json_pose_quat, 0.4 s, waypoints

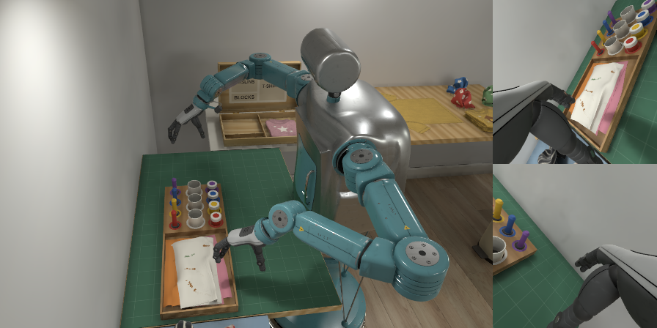R 522 -303 927, -1 0 -100, 99 17 -1, 96, tips 15 -12 123, 21 106 124, 4 106 125. L 402 307 917, 4 8 -100, -91 42 0, 96, tips 15 12 123, 21 -104 125, 5 -106 125. Base. Camera 517 932 1696, -15 -80 -59, -99 15 4
{"right": {"position": [0.522, -0.303, 0.927], "rotation": [0.003, -0.643, -0.766, 0.002], "gripper": 0.096, "thumb": [0.015, -0.012, 0.123], "index": [0.021, 0.106, 0.124], "middle": [0.004, 0.106, 0.125]}, "left": {"position": [0.402, 0.307, 0.917], "rotation": [0.036, -0.536, 0.843, 0.022], "gripper": 0.096, "thumb": [0.015, 0.012, 0.123], "index": [0.021, -0.104, 0.125], "middle": [0.005, -0.106, 0.125]}, "base": [0.000, 0.000, 0.000]}

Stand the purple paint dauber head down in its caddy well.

{"done": true}
